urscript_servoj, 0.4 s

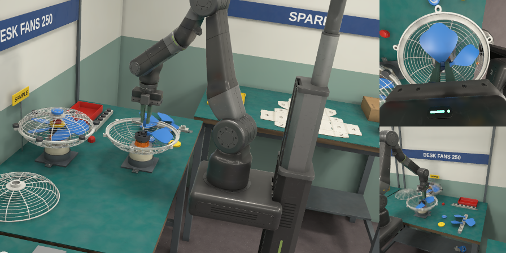R joints 20 27 104 0 49 70, 406 -199 179, 0 0 -100, -100 1 0, 11. Torso joints 491. Base. Camera 60 1419 865, 10 -92 -39, -98 -15 12
servoj([0.3578, 0.4774, 1.8077, 0.0023, 0.8531, 1.2223])
rq_move(230)
set_torso([0.491])
set_base([0.000, 0.000, 0.0000])

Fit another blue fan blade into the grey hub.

servoj([0.3587, 0.5512, 1.8355, 0.0030, 0.7524, 1.2295])
rq_move(255)
set_base([0.000, 0.000, -0.0001])
